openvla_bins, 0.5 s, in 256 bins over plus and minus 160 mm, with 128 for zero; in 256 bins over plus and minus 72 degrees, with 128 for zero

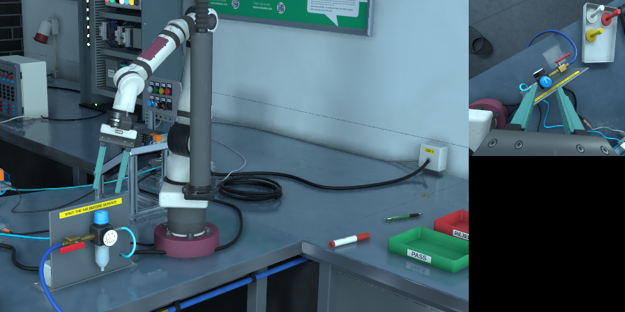R -293 68 1798, -21 98 4, -96 -20 -19, 39. Camera 770, 2 -97 -26

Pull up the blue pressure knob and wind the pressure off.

122 157 127 130 128 129 125
